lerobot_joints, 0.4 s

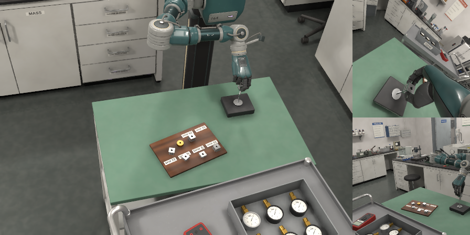R joints 101 33 -97 126 60 -86 95, 466 -2 942, -1 0 -100, 100 0 -1, 19, tips 15 31 124, 24 64 125, 7 64 125, -10 42 56, -22 42 51. Torso joints 620. Base. Camera 1763 -693 2351, -63 20 -75, 25 97 5
{"j1.pos": 100.6, "j2.pos": 33.0, "j3.pos": -97.3, "j4.pos": 125.9, "j5.pos": 59.5, "j6.pos": -86.2, "j7.pos": 95.4, "grip.pos": 20, "thumb_x.pos": 15.4, "thumb_y.pos": 30.5, "thumb_z.pos": 123.7, "index_x.pos": 23.8, "index_y.pos": 64.3, "index_z.pos": 125.2, "middle_x.pos": 6.5, "middle_y.pos": 64.4, "middle_z.pos": 125.0, "ring_x.pos": -10.4, "ring_y.pos": 42.3, "ring_z.pos": 56.0, "little_x.pos": -21.8, "little_y.pos": 41.6, "little_z.pos": 51.1, "t1.pos": 619.6, "forward.pos": 0.0, "left.pos": 0.0, "turn_left.pos": 0.0}

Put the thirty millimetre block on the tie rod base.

{"j1.pos": 99.3, "j2.pos": 33.2, "j3.pos": -98.1, "j4.pos": 125.8, "j5.pos": 57.6, "j6.pos": -85.4, "j7.pos": 95.8, "grip.pos": 4, "thumb_x.pos": 17.2, "thumb_y.pos": 49.6, "thumb_z.pos": 117.3, "index_x.pos": 22.5, "index_y.pos": 54.6, "index_z.pos": 122.4, "middle_x.pos": 5.5, "middle_y.pos": 54.5, "middle_z.pos": 121.2, "ring_x.pos": -10.6, "ring_y.pos": 42.5, "ring_z.pos": 55.8, "little_x.pos": -21.1, "little_y.pos": 40.8, "little_z.pos": 51.6, "t1.pos": 619.6, "forward.pos": -0.2, "left.pos": -0.2, "turn_left.pos": 0.0}
